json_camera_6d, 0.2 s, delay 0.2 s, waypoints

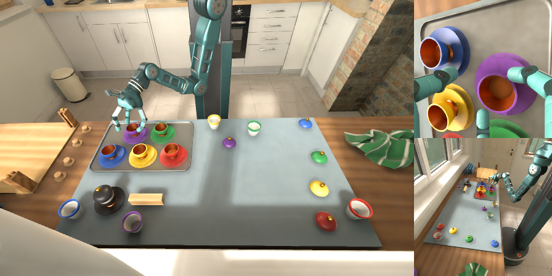R -333 -51 785, -25 87 42, 55 -23 80, 72, tips 0 -45 153, 38 22 152, -38 22 152. Base. Camera 628, -4 -66 -75
{"arm": {"position": [-0.333, -0.051, 0.785], "rotation": [-0.795, -0.438, 0.419, 0.550, -0.230, 0.803], "gripper": 0.072, "thumb": [0.000, -0.045, 0.153], "index": [0.038, 0.022, 0.152], "middle": [-0.038, 0.022, 0.152]}, "base": [0.000, 0.000, 0.000]}

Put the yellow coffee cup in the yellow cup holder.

{"arm": {"position": [-0.275, -0.076, 0.767], "rotation": [-0.884, -0.326, 0.335, 0.428, -0.275, 0.861], "gripper": 0.075, "thumb": [0.000, -0.045, 0.153], "index": [0.040, 0.023, 0.152], "middle": [-0.040, 0.023, 0.152]}, "base": [0.000, 0.000, 0.000]}
